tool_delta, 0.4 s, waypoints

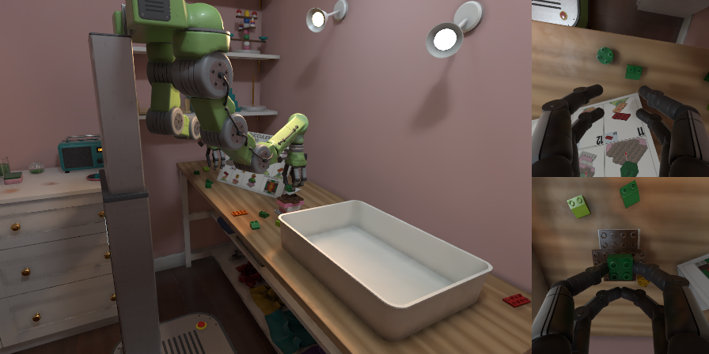R 130 441 1262, 0 100 -1, -49 1 87, 25, tips 18 -20 146, 18 21 146, -18 6 141, -18 -5 141. L -249 461 1608, 1 100 -1, -56 1 83, 47, tips 18 32 147, 18 -31 146, -18 -31 146, -18 31 147. Base. Camera 562, 1 31 95, 100 -3 0

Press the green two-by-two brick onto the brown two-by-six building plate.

R499499500499499501486t500527487i500460479m500479488r500520488 L512523545498500513500m500500500 B500500500
